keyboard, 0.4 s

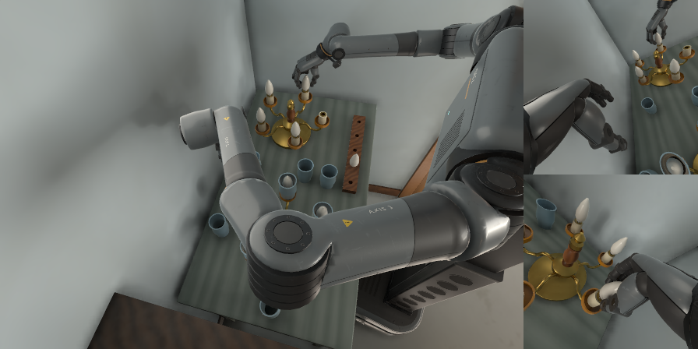R 105 843 919, 0 100 1, -100 0 10, 28, tips 16 24 124, 26 69 125, 6 68 125, -13 40 67. L -169 654 496, 0 100 0, 19 0 -98, 76, tips 16 0 124, 28 -93 125, 6 -93 125, -13 -40 67. Base. Camera 1018, -7 86 51, 100 8 0

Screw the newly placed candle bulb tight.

R> f1 e33 x16 thumb 0 14 -4 index -1 -10 -1 middle 0 -8 -3 ring 0 0 -4 L> x1
